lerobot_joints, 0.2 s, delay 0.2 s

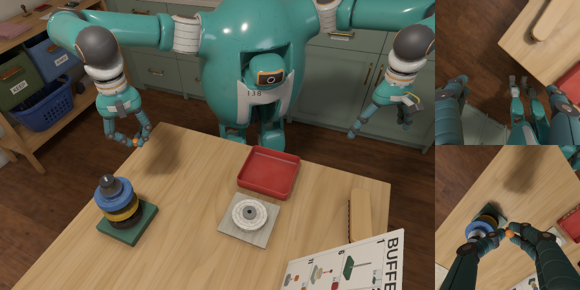R joints 108 100 -84 104 -69 98 107, 384 -420 226, 1 0 -100, -18 98 0, 4, tips 0 -11 145, 12 10 146, -12 11 147. L joints 89 64 -60 105 -81 99 -29, 445 198 150, 0 0 -100, 0 -100 0, 126, tips 0 75 145, 12 -74 147, -12 -74 147. Torso joints 482. Base. Camera 919 -295 690, -70 10 -71, 21 97 -8
{"right_j1.pos": 108.2, "right_j2.pos": 100.1, "right_j3.pos": -83.7, "right_j4.pos": 103.9, "right_j5.pos": -69.3, "right_j6.pos": 97.9, "right_j7.pos": 107.0, "right_grip.pos": 3, "right_thumb_x.pos": 0.0, "right_thumb_y.pos": -10.9, "right_thumb_z.pos": 145.1, "right_index_x.pos": 11.5, "right_index_y.pos": 9.7, "right_index_z.pos": 146.1, "right_middle_x.pos": -11.5, "right_middle_y.pos": 10.6, "right_middle_z.pos": 146.6, "left_j1.pos": 89.1, "left_j2.pos": 63.9, "left_j3.pos": -60.5, "left_j4.pos": 104.6, "left_j5.pos": -81.5, "left_j6.pos": 99.0, "left_j7.pos": -28.8, "left_grip.pos": 100, "left_thumb_x.pos": 0.0, "left_thumb_y.pos": 75.1, "left_thumb_z.pos": 145.4, "left_index_x.pos": 11.5, "left_index_y.pos": -74.1, "left_index_z.pos": 146.5, "left_middle_x.pos": -11.5, "left_middle_y.pos": -74.1, "left_middle_z.pos": 146.5, "t1.pos": 482.2, "forward.pos": 0.0, "left.pos": 0.0, "turn_left.pos": 0.0}

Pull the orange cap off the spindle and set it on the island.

{"right_j1.pos": 101.6, "right_j2.pos": 103.2, "right_j3.pos": -85.5, "right_j4.pos": 120.8, "right_j5.pos": -71.9, "right_j6.pos": 86.4, "right_j7.pos": 123.0, "right_grip.pos": 0, "right_thumb_x.pos": 0.0, "right_thumb_y.pos": -2.8, "right_thumb_z.pos": 141.1, "right_index_x.pos": 11.5, "right_index_y.pos": 3.7, "right_index_z.pos": 144.1, "right_middle_x.pos": -11.5, "right_middle_y.pos": 3.6, "right_middle_z.pos": 143.6, "left_j1.pos": 89.2, "left_j2.pos": 63.9, "left_j3.pos": -60.5, "left_j4.pos": 104.6, "left_j5.pos": -81.5, "left_j6.pos": 99.0, "left_j7.pos": -28.8, "left_grip.pos": 100, "left_thumb_x.pos": 0.0, "left_thumb_y.pos": 75.2, "left_thumb_z.pos": 145.4, "left_index_x.pos": 11.5, "left_index_y.pos": -74.1, "left_index_z.pos": 146.5, "left_middle_x.pos": -11.5, "left_middle_y.pos": -74.1, "left_middle_z.pos": 146.5, "t1.pos": 482.1, "forward.pos": 0.1, "left.pos": -0.1, "turn_left.pos": 0.0}
